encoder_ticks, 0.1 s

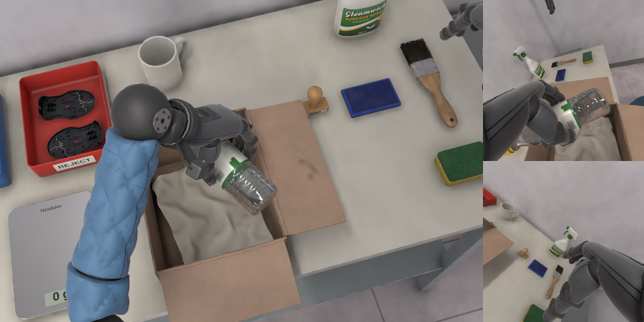R joints 110 36 -70 99 71 -97 58, 574 -166 1155, 0 0 -100, 100 0 0, 96, tips 17 -13 122, 29 106 124, 6 107 125, -18 107 121. L joints 82 35 -47 81 88 -95 -14, 574 199 1035, -20 3 -98, -51 85 13, 52, tips 16 -14 124, 27 -83 125, 6 -83 125, -16 -82 121. Torso joints 308. Camera 208 237 1799, 43 -7 -90, -26 -97 -4
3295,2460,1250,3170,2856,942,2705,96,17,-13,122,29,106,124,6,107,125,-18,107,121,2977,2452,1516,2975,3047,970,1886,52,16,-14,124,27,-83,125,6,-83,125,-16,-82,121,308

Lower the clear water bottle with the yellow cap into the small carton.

3295,2461,1250,3171,2856,942,2705,96,17,-13,122,29,106,124,6,107,125,-18,107,121,2947,2470,1530,2932,3082,959,1838,37,18,-39,119,26,-69,124,6,-75,123,-16,-78,120,308
